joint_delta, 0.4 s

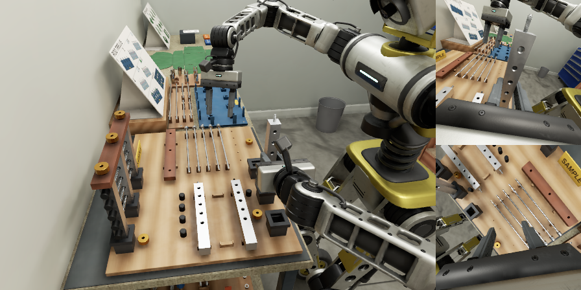R joints 111 51 -108 108 -72 68 -11, 443 -161 1020, 9 29 -95, 90 -44 -5, 55. L joints 49 66 -66 121 -39 39 -77, 350 69 1013, 0 -97 -25, -100 0 0, 24. Torso joints 422. Base. Camera 538 584 1419, -10 -82 -57, -99 12 -1

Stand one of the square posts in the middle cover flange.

R500501500501500500500500 L487496499493500499485476
